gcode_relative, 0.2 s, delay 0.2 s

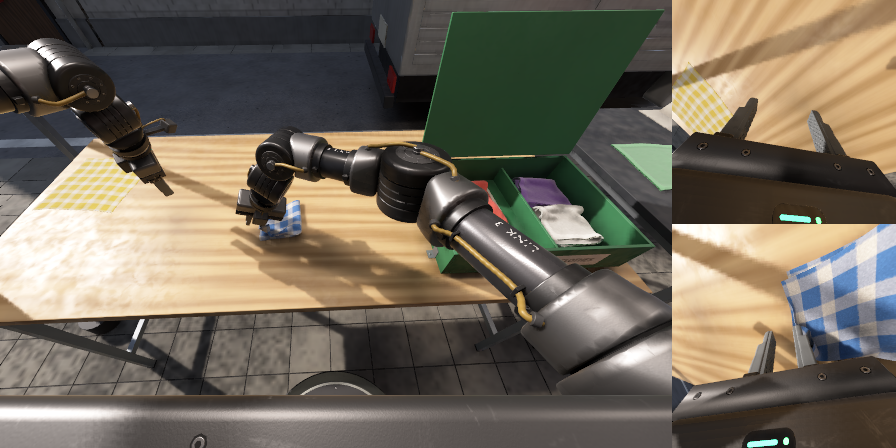R 552 221 839, 19 42 -89, 12 -91 -40, 26. L 613 452 936, 25 17 -95, -77 -56 -30, 71. Base. Head 0 52. Camera 125 0 1375, 61 0 -79, 0 -100 0

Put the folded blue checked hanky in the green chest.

T1 G91 G1 X0.8 Y-3.3 Z9.4 A-1.0 B-0.4 C-0.3 S28.7
